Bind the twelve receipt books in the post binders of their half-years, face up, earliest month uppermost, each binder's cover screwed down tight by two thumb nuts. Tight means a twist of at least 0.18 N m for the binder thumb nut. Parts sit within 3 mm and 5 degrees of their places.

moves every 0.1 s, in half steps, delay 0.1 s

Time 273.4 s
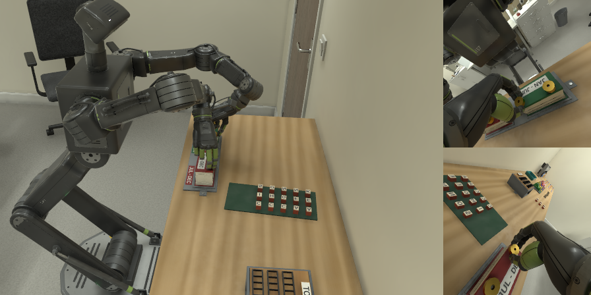C533 R493697524501600493519493402017t515529624i523561626m506560625r490543556l478542551e470618488 L496697571492600499600508501017t514469624i523437625m506438625r490457556l478458551e486649630

R498496500t501507499i499496499m500498500 Lt500494498i500503499m500502499
R498496500500498500500t500499500i500501500m500501500 L498496500500496500500t500501500i500499500m500499500
R498496500500478500500t500497500i499503500m500503500 L498496500500478500500t500503500i500497500m500497500e497492516
R498496500500454500500t500496500i499505500m500505500 L498496502500454500500t500504500i500495500m500495500
R498494500500426500500t500493500i500510500m500510500r500499502l500499501 L498494504500426498500t501506500i500493500m500493500r500500503l500500502
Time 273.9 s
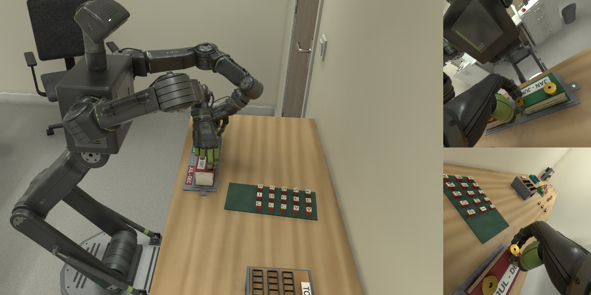C533 R493697524502600493529493405022t515526625i524564626m506563625r490543556l478542551e470618487 L496697571492600499599508512022t514472624i524434625m506435625r490457556l478458551e485648632

R498494500500404500500i500507500r500498506l501498505e467484440 L496494504500404500500i500496500r500502506l501502505e471500594
R496494500500394500500t501498500m500505500r500499505l500498504 L496494502500394500500r501504505l500501503
R496496500502392500500t501501500i500500499r500499503l501499506 L496496502500392500500r500502505l501502505e451486601
R498496498502392500500r500498504e434518387 L498498502500392500500r500499503
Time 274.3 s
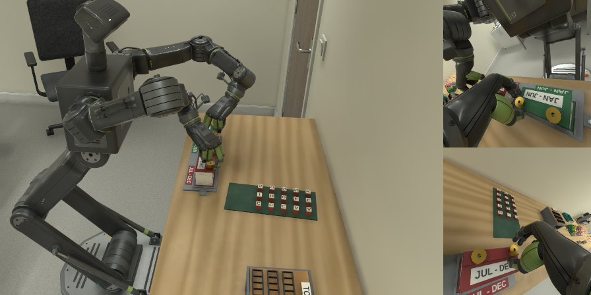C533 R494696524506600495584493446036t515521625i523572626m506571625r490541561l478540555e463615475 L496697572495600495568507573033t515477624i524429625m506429625r490460562l478460555e479647650

R498496498502394498500l501499504 L498498500498392500500r500499503l501501504
R498496498502406498500t500501500r500499503l500500502 L498496500498406500500r500500502
R500498498502422498500l500500501e434532427 L498498500500422500500e461442530
R502498498502430500500r500501501 L498498500500428498500r500501501
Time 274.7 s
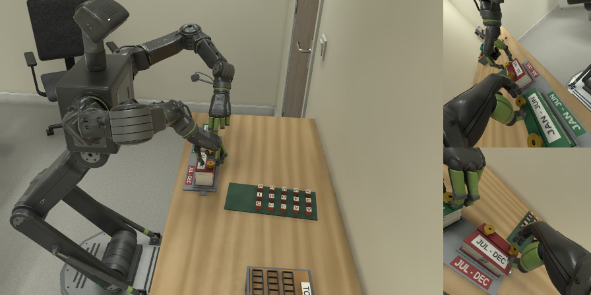C533 R493696524507600501599493515034t515522625i523571625m506571625r490539565l479539559e449621452 L496696572500600492502508600033t515477624i524429625m506429625r490459565l479461559e468641666

R500498498500438500500r500501501 L498496500500436498500e476420491
R500496500502446498500e469496483 L496496500498446500500
R500498500502450500500r500500501 L496498500500450502500e491462488
R500498500500452500500 L496500500500452502500e502500500
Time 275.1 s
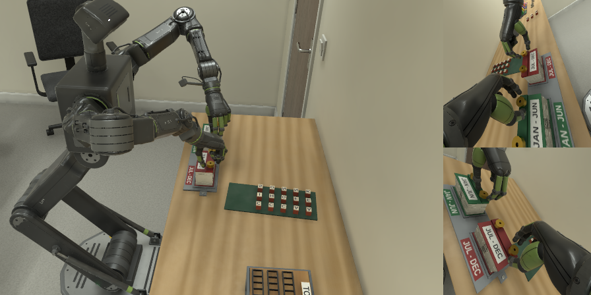C533 R494696524506600504582493556033t515523625i523571625m506571625r490540566l478539559e439623445 L496696572504600493459508591033t515477624i524429625m506429625r490460566l479461559e463625666

R502496502500452498500e495516488 L498498500500450500500e510520502
R502496502500452498500e503548480 L500498500500448500500
R500500500500450498500e507566476 L500498498500448500500
R498498500500448498500e513566483 L498496498500448498500
